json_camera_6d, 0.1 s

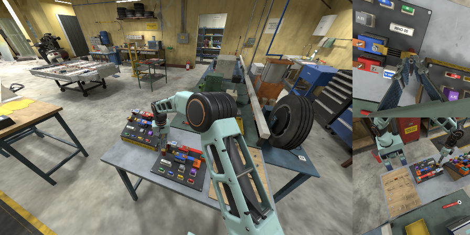R -85 175 754, 0 81 59, -99 9 -13, 12. Base. Camera 691, 0 -81 -59
{"arm": {"position": [-0.085, 0.175, 0.754], "rotation": [0.159, 0.578, -0.800, -0.987, 0.094, -0.128], "gripper": 0.012}, "base": [0.000, 0.000, 0.000]}

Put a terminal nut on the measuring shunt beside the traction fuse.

{"arm": {"position": [-0.085, 0.178, 0.755], "rotation": [0.161, 0.585, -0.795, -0.987, 0.093, -0.131], "gripper": 0.000}, "base": [0.000, 0.000, 0.000]}
